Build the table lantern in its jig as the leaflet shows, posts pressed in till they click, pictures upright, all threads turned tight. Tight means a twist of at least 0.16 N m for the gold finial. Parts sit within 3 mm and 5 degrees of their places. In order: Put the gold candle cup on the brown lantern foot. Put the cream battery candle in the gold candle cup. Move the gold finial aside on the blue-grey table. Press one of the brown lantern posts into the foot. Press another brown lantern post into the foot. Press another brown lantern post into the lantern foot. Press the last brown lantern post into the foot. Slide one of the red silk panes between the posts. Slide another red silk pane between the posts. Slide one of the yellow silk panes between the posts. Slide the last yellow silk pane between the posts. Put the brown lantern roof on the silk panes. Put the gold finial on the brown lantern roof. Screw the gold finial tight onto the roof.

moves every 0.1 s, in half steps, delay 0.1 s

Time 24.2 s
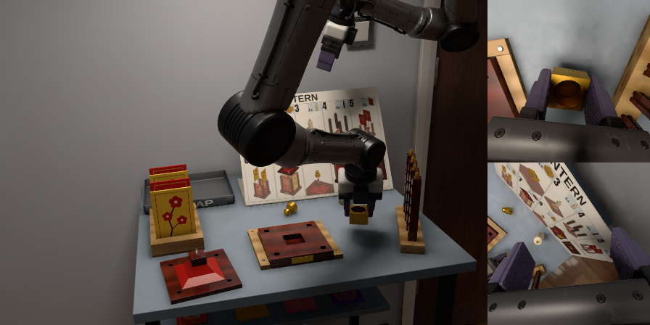C521 R553559581476594524536486592094e640542587 L558633510505595530599500486041e500559444

L400502470500476500500
L399508467500476500500
L401510468500476500500
L406510472500478500500
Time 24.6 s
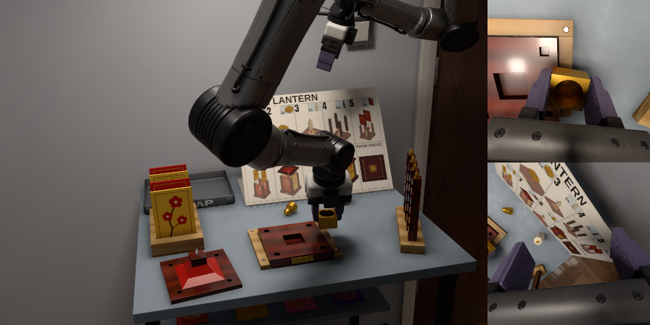C521 R553559581476594524536486592094e639542587 L535633503499595530600499504041e488552431

L421508476499482502500
L443506483499486502500
L471504491
L490502497
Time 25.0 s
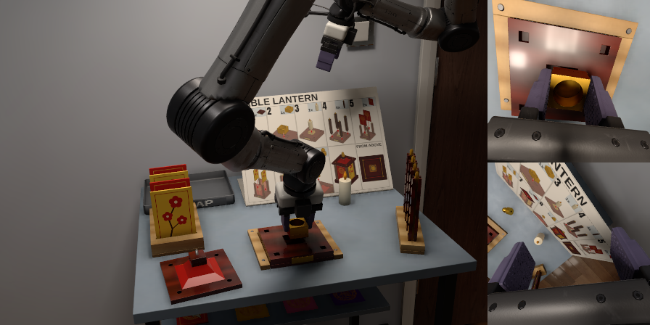C521 R553559581476594524536486592094e639542587 L520635498495595530599500517041e484549426

hold
hold
hold
L502504499
L504508499502500499500
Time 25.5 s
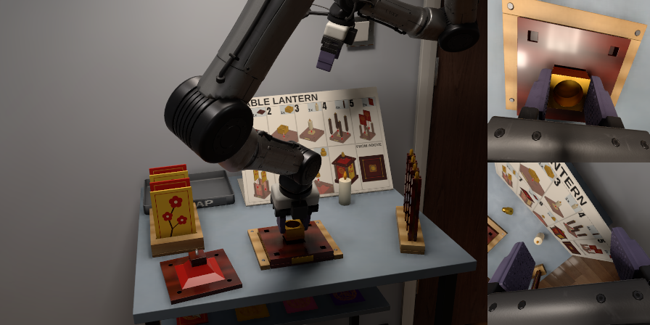C521 R553559581476594524536486592094e639542587 L520635498495595530599500517041e484549426

L502510499
L500512500
L499518502
L502524501
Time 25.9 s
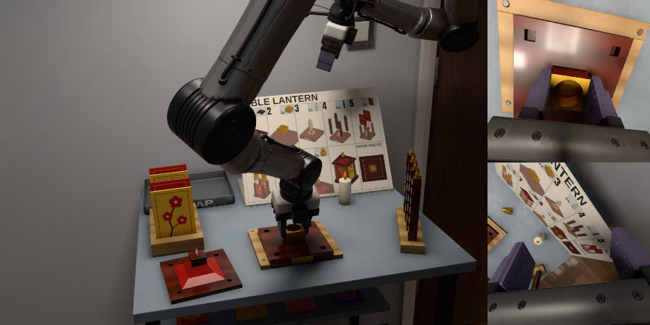C521 R553559581476594524536486592094e639542587 L520638498495595531599499517041e485550426

L500518500
hold
hold
L500500500500500500516
hold
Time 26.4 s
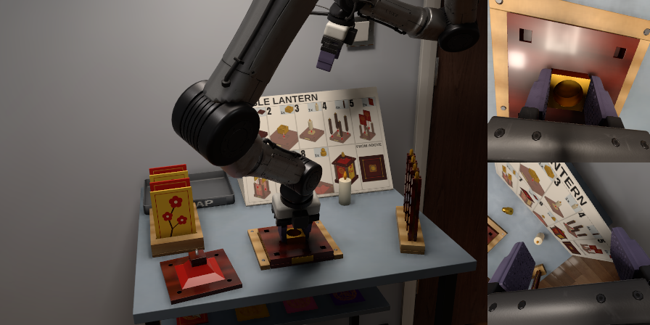C521 R553559581476594524536486592094e639542587 L520641498495595531599500517041e486551427

hold
hold
hold
hold
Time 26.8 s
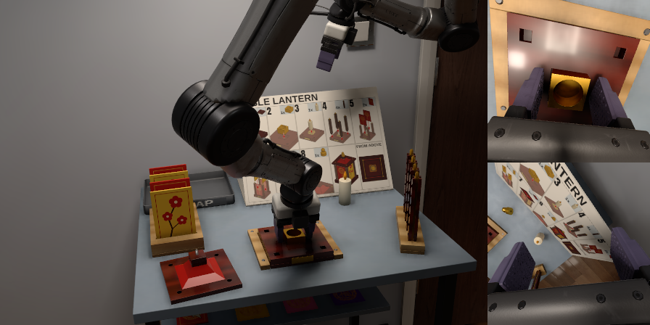C521 R553559581476594524536486592094e639542587 L520641498495595531599500517057e486551427

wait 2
L500474500
L503448505
L517442528
L538452555
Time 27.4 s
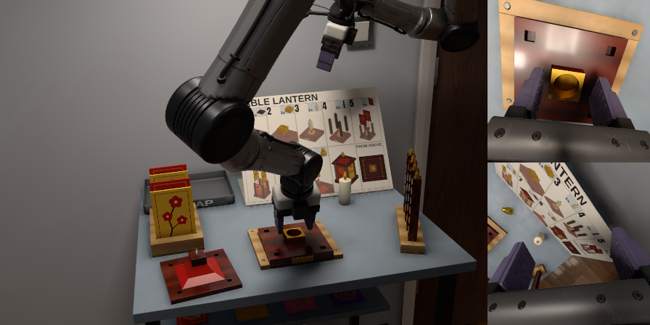C521 R552559581476594524536486592094e639542587 L521633500495595531599500517057e484549427

L557460576502500501500
L559466581
L557472580e540526568
L559472582
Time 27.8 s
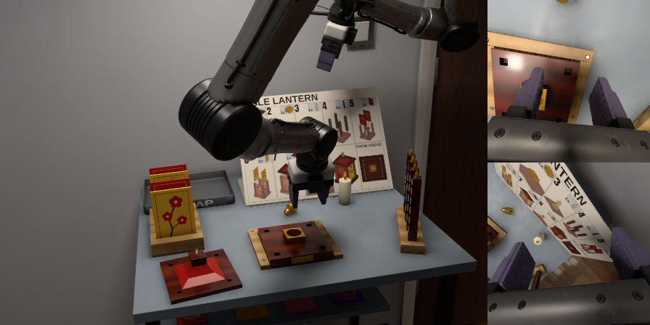C521 R553559581476594524536486592094e639542587 L533625516495595531599500517057e490553440

L563474584
L562476586
L562478586
L561480583
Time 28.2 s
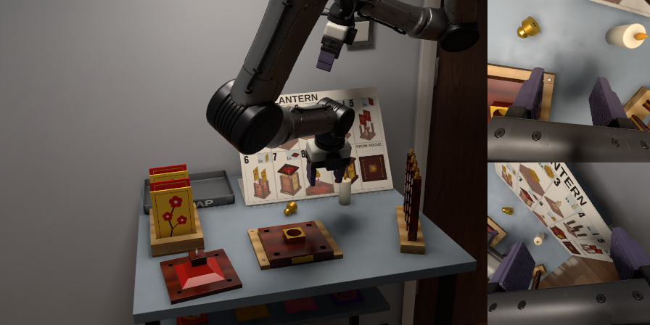C521 R553559581476594524536486592094e639542587 L544621532495595531599500517057e497556452

L557488580502500501500
L555496575
L543510559
L530520540
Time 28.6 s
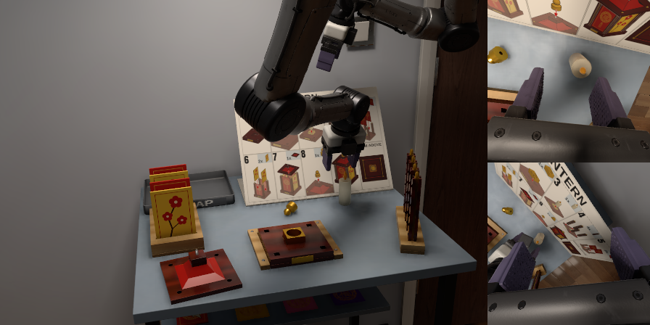C521 R553559581476594524536486592094e639542587 L556619548495595532599500517057e508557469

L514518517
hold
hold
hold
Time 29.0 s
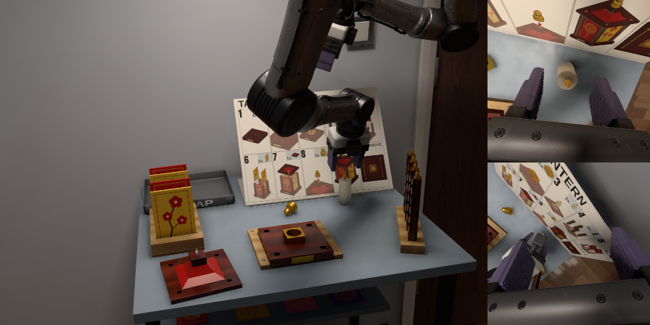C521 R553559581476594524536486592094e639542587 L559622551495595532599500517057e514556474

L500522500
L502544499
L504556499
L504556499
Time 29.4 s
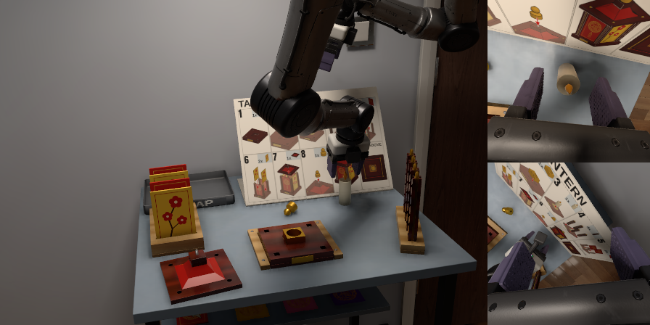C521 R553559581476594524536486592094e639542587 L559628551495595532599500517057e516557474

L500552500
L498544499
L500526500
hold
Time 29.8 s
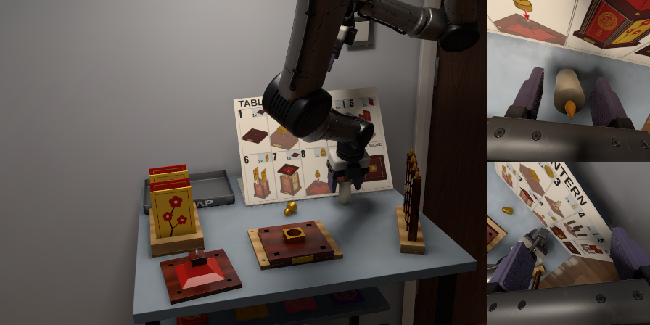C521 R553559581476594524536486592094e639542587 L560638551495595532599500517057e522558476

hold
hold
L500500500500498500460
L500500500500498500460
L500500500500500500460
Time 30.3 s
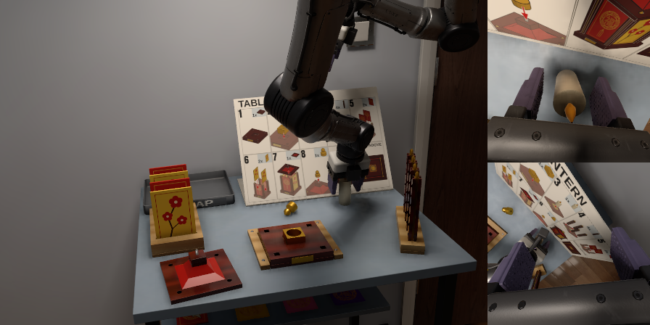C521 R553559581476594524536486592094e639542587 L560638551494595532598500518057e522558475

hold
hold
L500500500500500500460
L500500500500500500460
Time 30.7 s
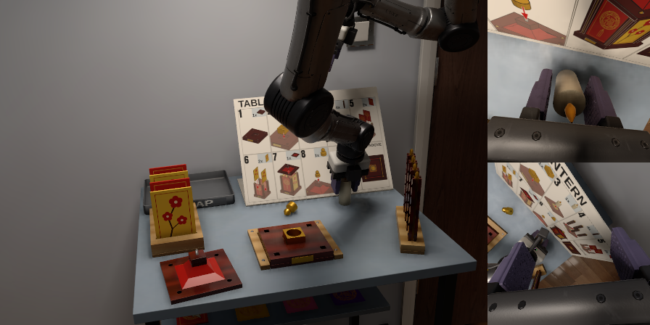C521 R553559581476594524536486592094e639542587 L560638551494595532599500517035e522558475

hold
hold
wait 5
L497476497
L493452489
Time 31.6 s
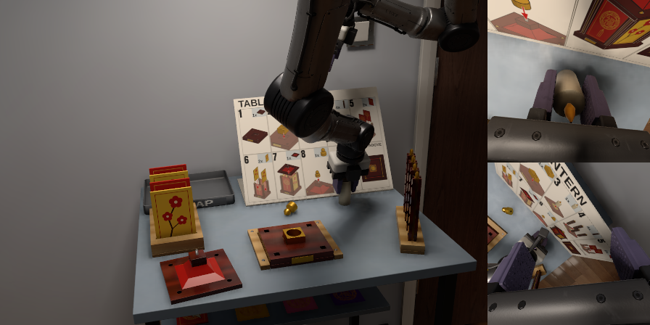C521 R553559581476594524536486592094e639542587 L560638551494595532599500517031e522558475

L476446470
L462454447e438504442
L448466430e432504427
L444478423
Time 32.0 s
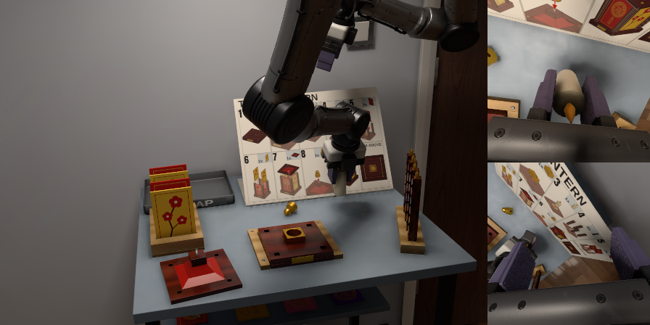C521 R553559581476594524536486592094e640542587 L552627542495595532598500517031e508558464

L441486419
L439492417
L438496414
L437498416
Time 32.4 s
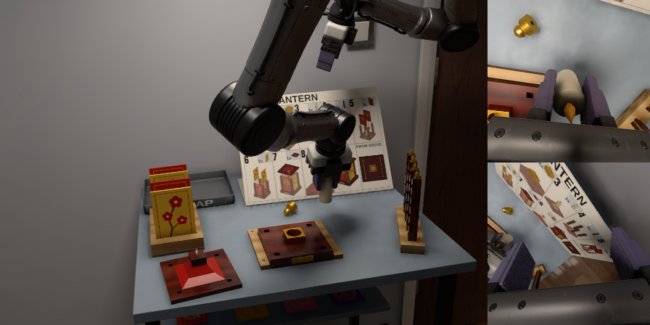C521 R553559581476594524536486592094e639542587 L540624525494595532599500517031e495556448

L439498419
L441500419
L444504423
L447506428
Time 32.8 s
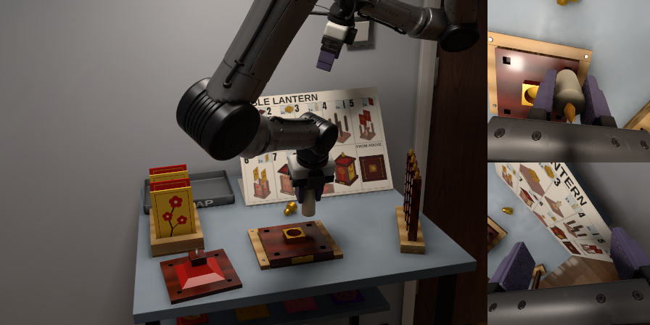C521 R553559581476594524536486592094e639542587 L529624510494595532599500517031e487552436

L457510441
L467512457
L484510476e497492474
hold
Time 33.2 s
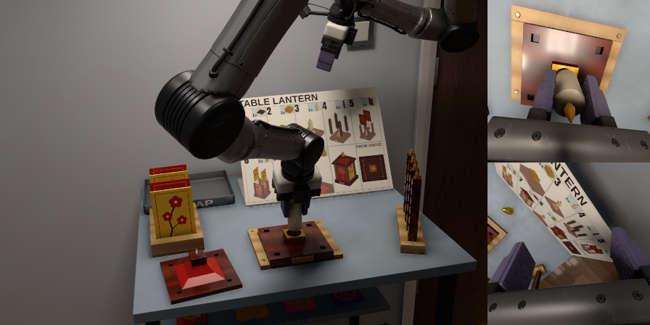C521 R553559581476594524536486592094e639542587 L520626499494595532599500517031e481546424

hold
L499500502
hold
L500504500
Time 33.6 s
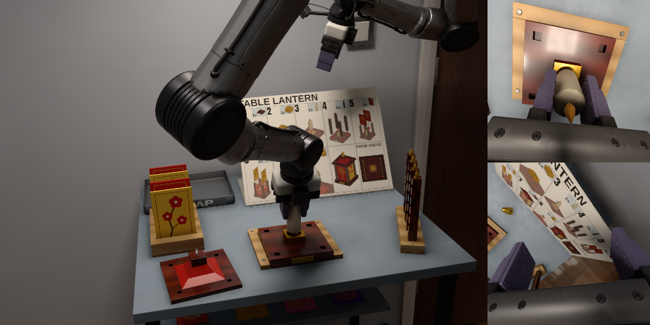C521 R553559581476594524536486592094e639541587 L520626498494595532599500517031e481546423

L501508502
L501510502
L500512500
L500516500
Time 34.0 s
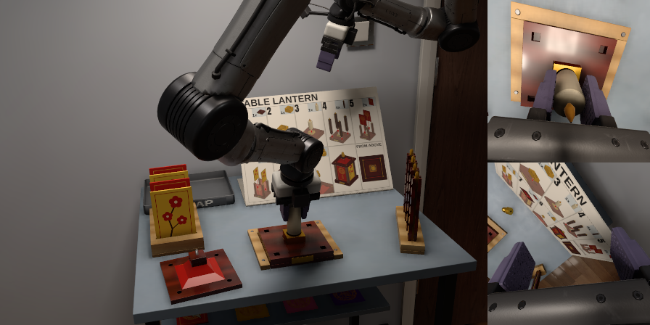C521 R553559581476594524536486592094e639541587 L520629498494595532599500517031e482547423

L500520500502500501500
L500522500
L501520498
L500512500
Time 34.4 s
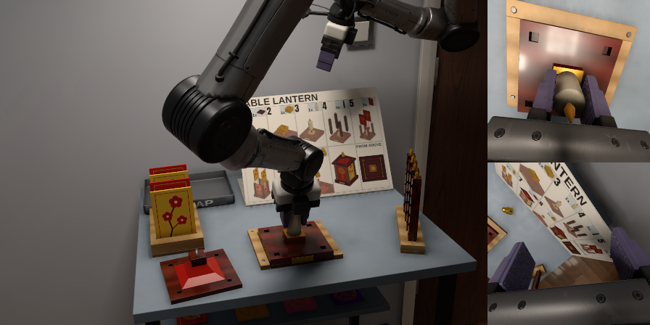C521 R553559581476594524536486592094e639541587 L520633498494594533599500517031e484548424

L500504500
hold
hold
L500502500500500500517
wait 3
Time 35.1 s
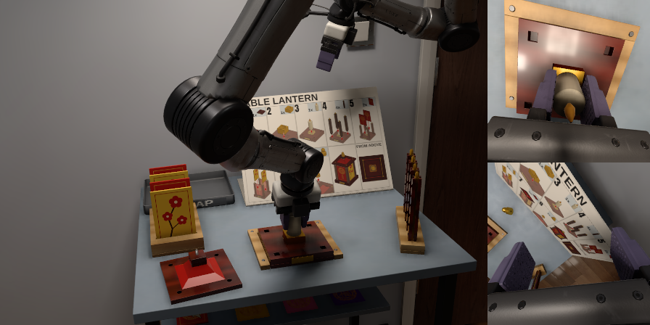C521 R553559581476594524536486592094e639541587 L520633498494594532599500517033e484549424

hold
hold
hold
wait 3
L500472500
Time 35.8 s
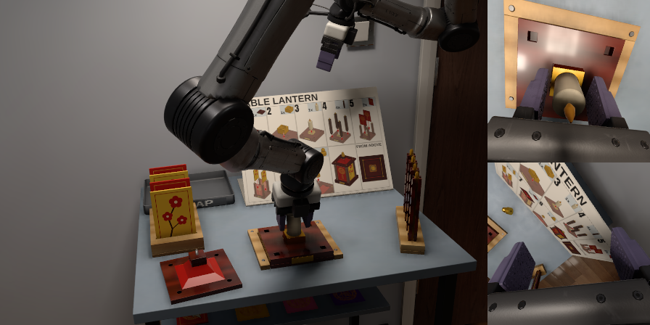C521 R553559581476594524536486592094e639541587 L520633498494594533599500517048e484549424

L500442500
L498418501500498500500
L499414504499492496500
L502424509502474488500
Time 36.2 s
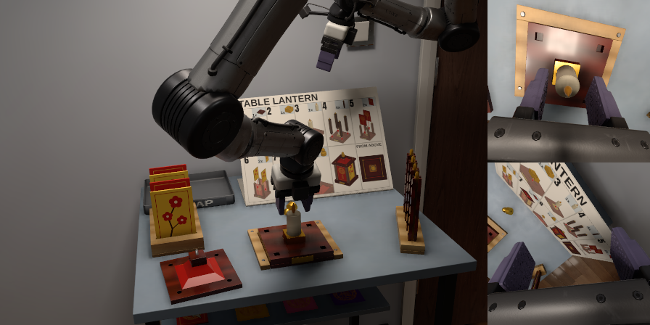C521 R553559581476594524536486592094e639541587 L520619499494594532598499519048e479544422

L500446513501454482500
L502468515501442477500
L501482519501438475500
L501490519501438475500
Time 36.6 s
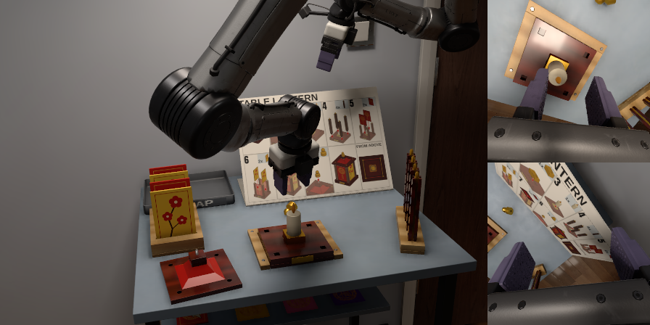C521 R553559581476594524536486592094e640541587 L520610502497595532583485554048e481545419

L501496517501438475500
L501500517501438475500
L501502519501436477500
L501504519499436477500e543528494
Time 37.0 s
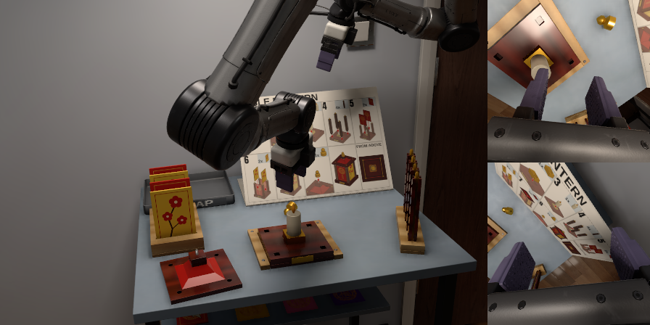C521 R553559581476594524536486592094e639541587 L520610505499595531546473584048e488550418

L501504517499436475497
L501506517499436475500
L499508518499436477500
L501508519497434476497
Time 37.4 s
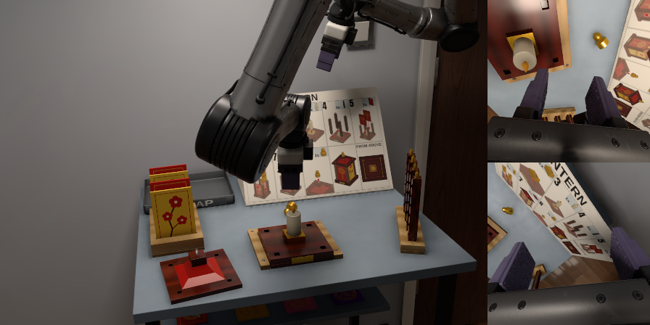C521 R553559581476594524536486592094e639542587 L520611509502595531504469595047e495554417

L501508517497434476500
L501510519497434476500
L501512519497434476500
L501512519495434475500
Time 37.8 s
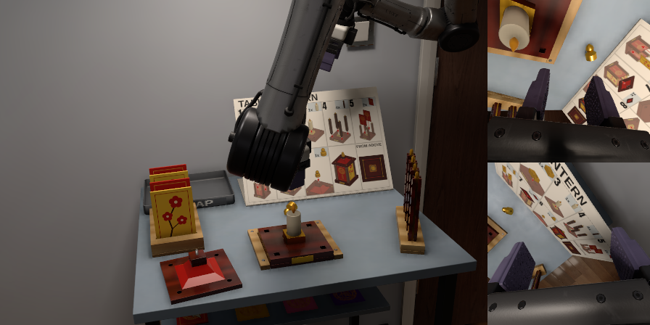C521 R553559581476594524536486592094e639542587 L520613513505595530449477583045e507560419

L501512519495432475500
L501512519495432475500
L501514519495432475500
L499514518493432475500e566518522
